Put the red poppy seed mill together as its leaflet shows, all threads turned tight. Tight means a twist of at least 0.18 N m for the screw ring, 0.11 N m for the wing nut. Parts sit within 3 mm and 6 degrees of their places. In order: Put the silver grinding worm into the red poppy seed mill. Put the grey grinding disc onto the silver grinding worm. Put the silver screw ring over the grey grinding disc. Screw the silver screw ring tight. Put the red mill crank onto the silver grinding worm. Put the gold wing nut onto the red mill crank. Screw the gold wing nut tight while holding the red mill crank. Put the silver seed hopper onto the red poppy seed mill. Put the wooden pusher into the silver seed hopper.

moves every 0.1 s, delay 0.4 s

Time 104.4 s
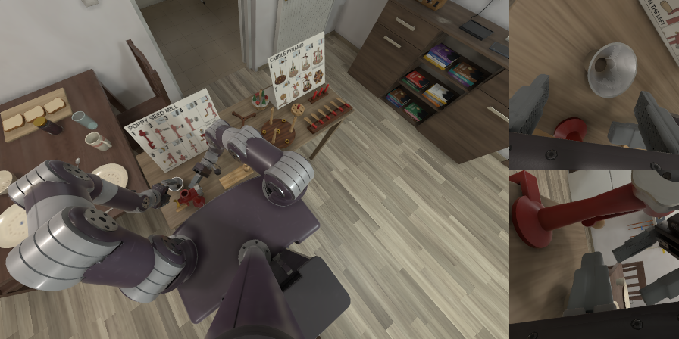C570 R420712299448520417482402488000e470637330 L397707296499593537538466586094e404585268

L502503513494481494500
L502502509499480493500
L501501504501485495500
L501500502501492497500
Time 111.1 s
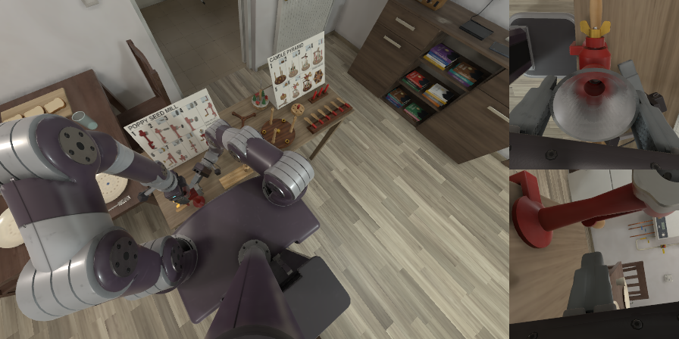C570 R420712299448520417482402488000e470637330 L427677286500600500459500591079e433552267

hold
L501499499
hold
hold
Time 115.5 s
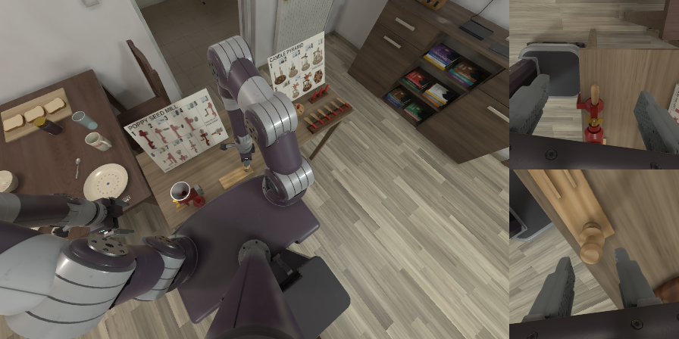C569 R490698332500600501477499597046e488572335 L386663258500600500459500591094e415544243

R502511499
R501505499
hold
hold
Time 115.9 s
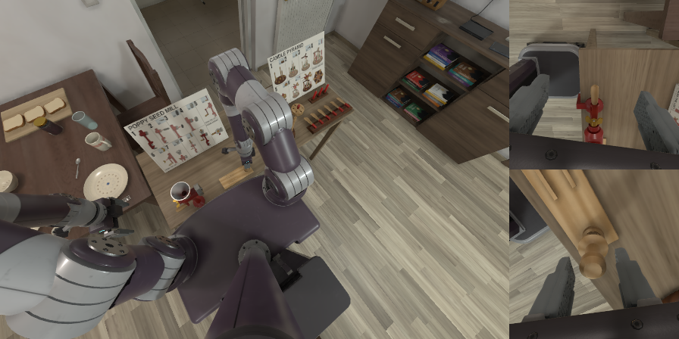C570 R490707332500600500477500597046e486580338 L386663258500600500459500591094e415544243

R501499500500500500460
R501499500500500500460
R501500500500500500460
R500500499500500500490
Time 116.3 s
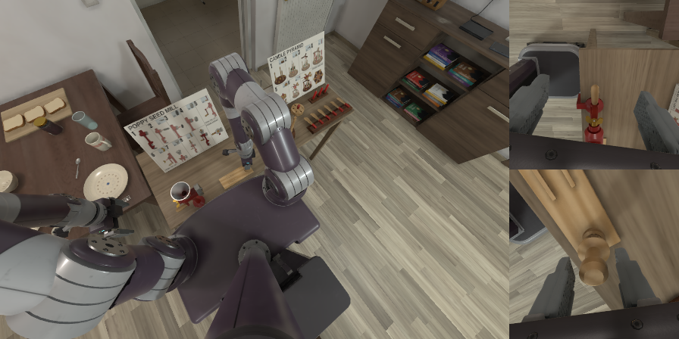C569 R490710332500600501477499597046e486584339 L386663258500600500459500591094e415544243

R500500499500500500490
R501500499500500500490
hold
hold
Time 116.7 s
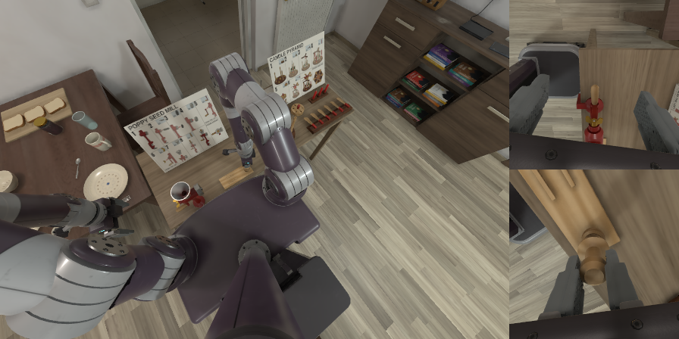C569 R490710332500600501477500597027e486584339 L386663258500600500459500591094e415544243

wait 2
R501488500
R499476499
R489464497500498500500
R476456495500496500500
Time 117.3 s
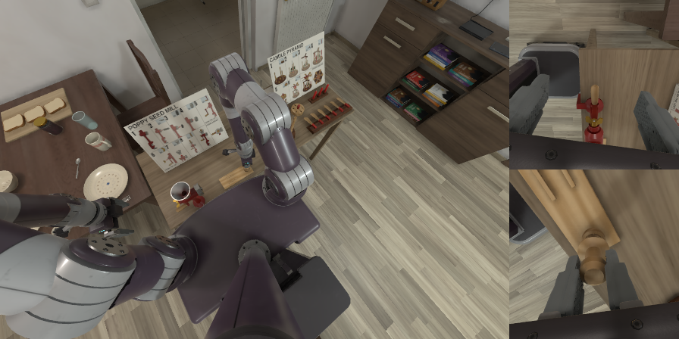C569 R490710332500600501477499597027e486584339 L386663258500600500459500591094e415544243

R464456491499494500500
R457461487499492500500
R455463485499491500500
R455463483500490499500
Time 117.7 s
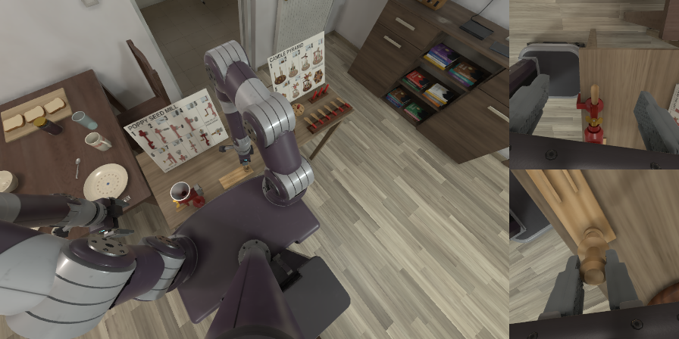C570 R487698331500600501475499597027e486574334 L385663258500600500459500591094e415544243

R455463480500489500500
R456464478499489501500
R456464476499488501500
R456464475499488500500
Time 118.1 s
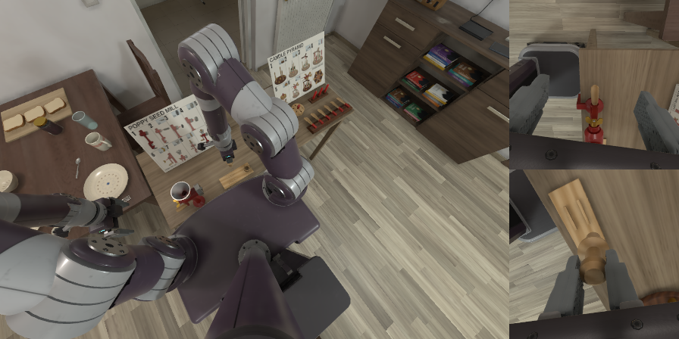C569 R469681326500600501464499593027e482558318 L386663258500600500459500591094e415544243

R457465473499487500500
R458466471499485500500
R459466468499483501500
R463468464499481501500
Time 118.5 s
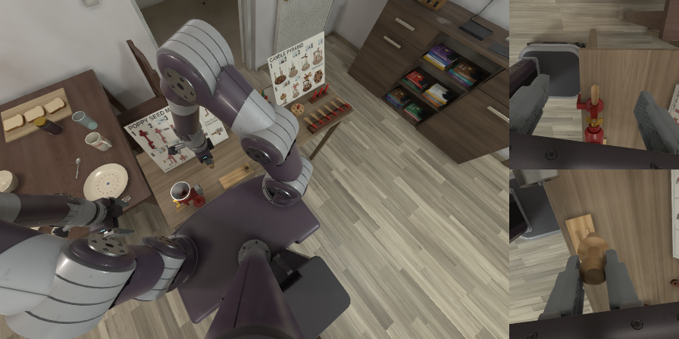C569 R449666317500600501448499586027e480549303 L386663258500600500459500591094e415544243

R472475459499477500500
R482484456499475500500
R495498463499480501500
R505512475499488500500
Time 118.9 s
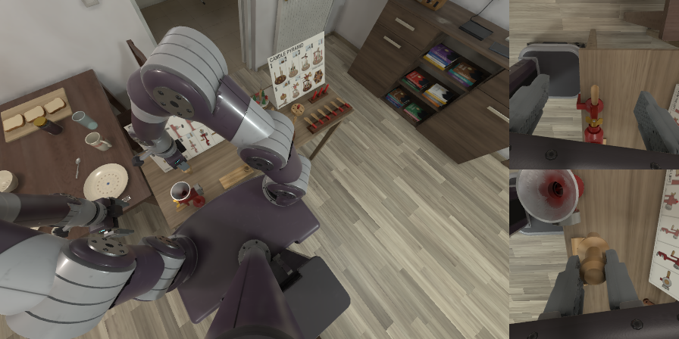C569 R433653306500600501433499574027e479545293 L386663258500600500459500591094e415544243

R506519487499494500500
R503521495
R502519499
R501514500
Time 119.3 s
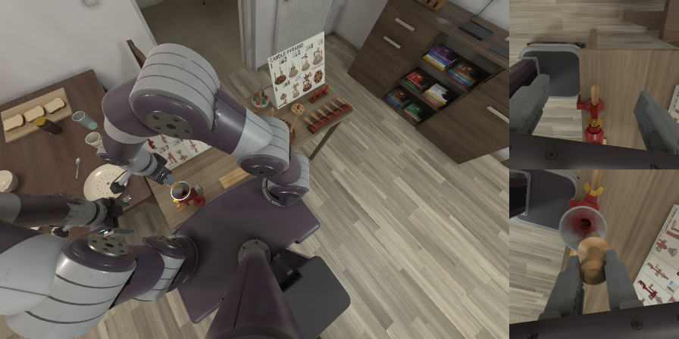C569 R425647289500600501413499549027e478545285 L386663259500600500459500591094e415544244

R502507500
R502502500
hold
hold
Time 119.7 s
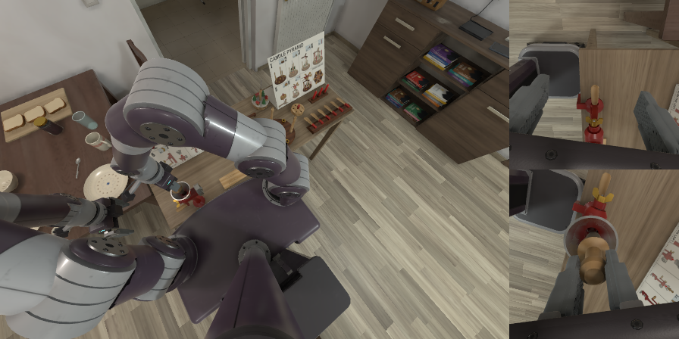C569 R426656286500600500410500544027e474548283 L386663258500600500459500591094e415544243

R502501499
R502503499
R503504499501500501500
R504504499
R504504499
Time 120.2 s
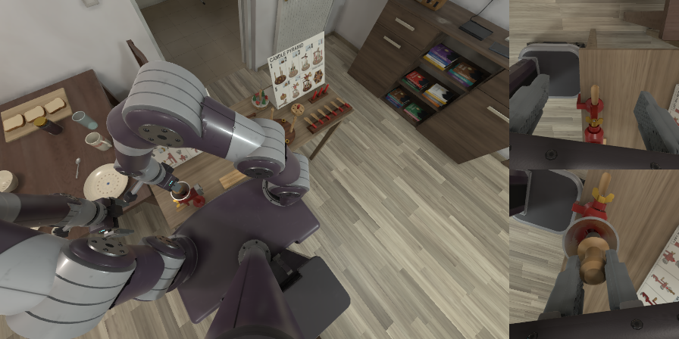C569 R426657286500600500410500544027e473549284 L386663259500600500459500591094e415544243

R503504499
R502504499
R501505500
R502505500
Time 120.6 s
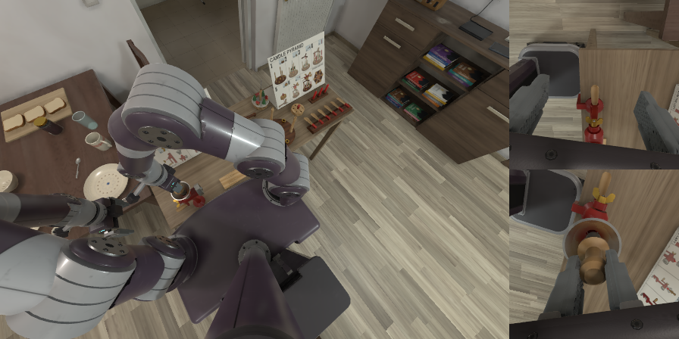C569 R427659285499600501410499544027e473550283 L386663259500600500459500591094e415544243

R502505500
R502505500
R501505500
R501505500
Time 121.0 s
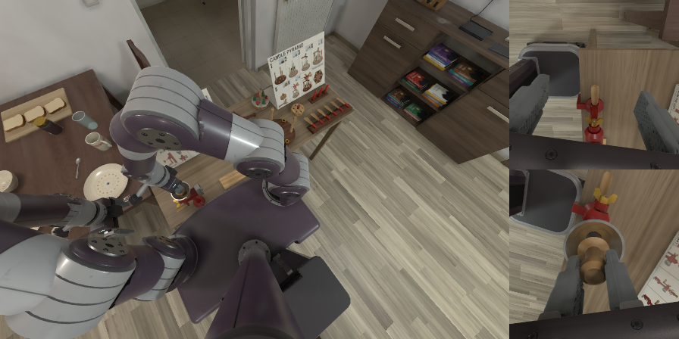C569 R427662285499600501410499544027e472551283 L386663259500600500459500591094e415544243

R502505500
R502504500
R502504500
R502505500
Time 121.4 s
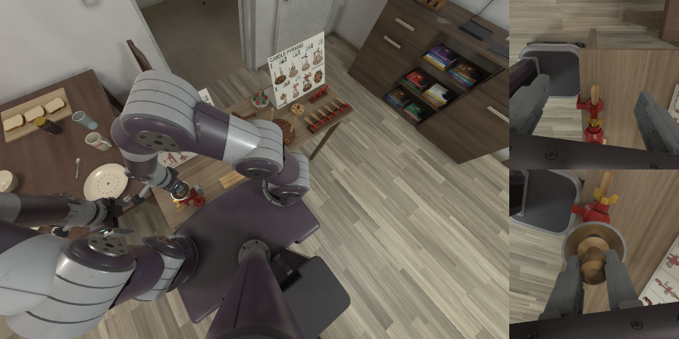C569 R427664285499600501410499544027e470552283 L386663259500600500459500591094e415544243

R502505500
R502505500
R502505500500500500500
R502499500
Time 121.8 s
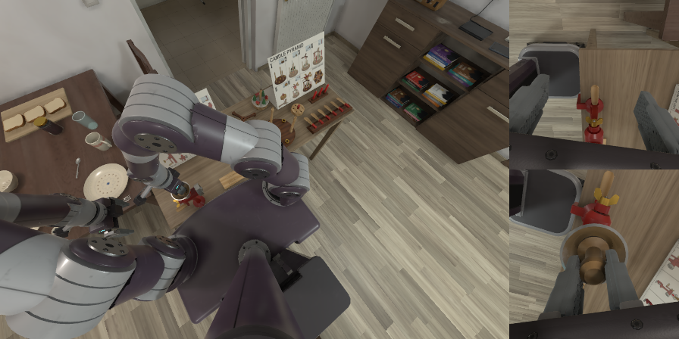C569 R427667285499600501410499544027e469553283 L386663259500600500459500591094e415544243

hold
hold
hold
hold
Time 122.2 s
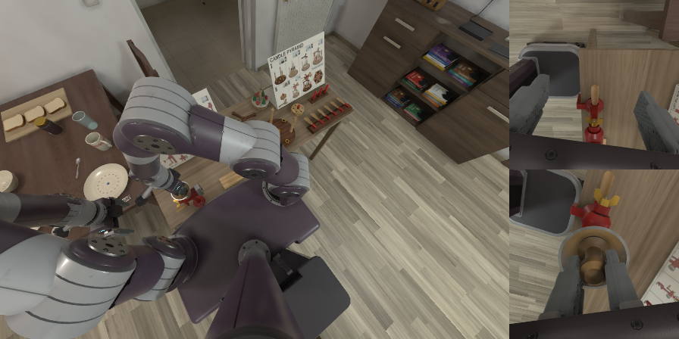C569 R427668285499600501410498544027e468554284 L386663259500600500459500591094e415544244

hold
R502500500500500500519
hold
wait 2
R501498500
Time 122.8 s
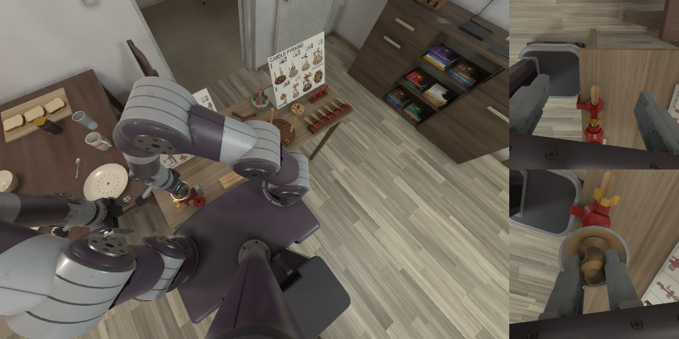C569 R427668285499600501410498544027e468554283 L386663259500600500459500591094e415544243

R501490500
R502480500500500500540
R508471504500500500540
R515468509500500500538
R528477518
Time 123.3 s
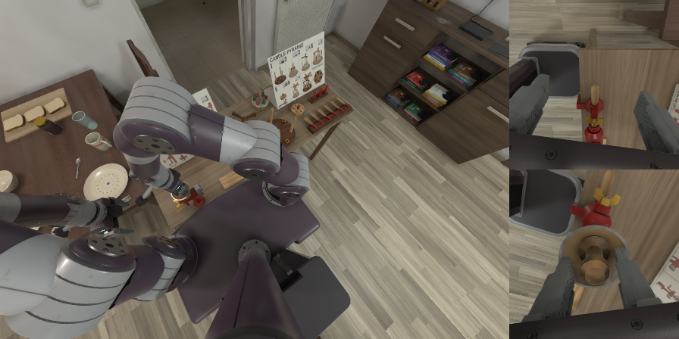C569 R427668285499600501410499544046e468554283 L386663259500600500459500591094e415544243

R541490526
R540498526
R532500521
R521500513
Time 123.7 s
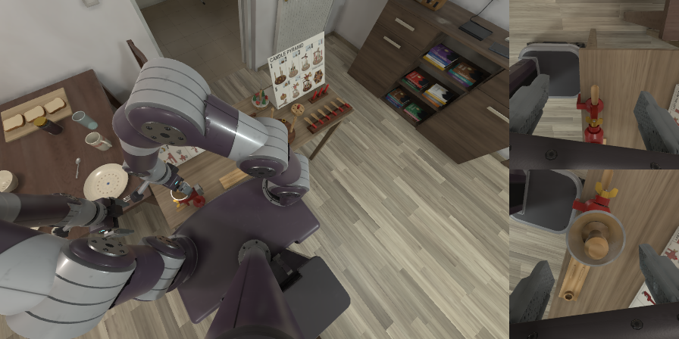C569 R430657287498600501410498544094e476547284 L386663259500600500459500591094e415544244

R511499506
R505499502
hold
hold
